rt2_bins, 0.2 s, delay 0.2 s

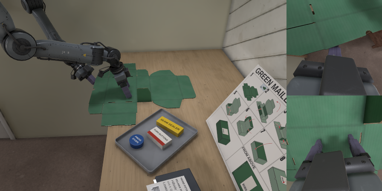R 478 -34 838, 29 4 -96, 13 -99 0, 80. L 297 101 792, 67 -37 -64, -49 -87 0, 0. Base. Camera 541 -924 1455, 1 80 -59, 100 -4 -3

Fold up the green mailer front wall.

0 128 129 128 128 129 129 38 135 128 151 138 146 134 254 128 128 128
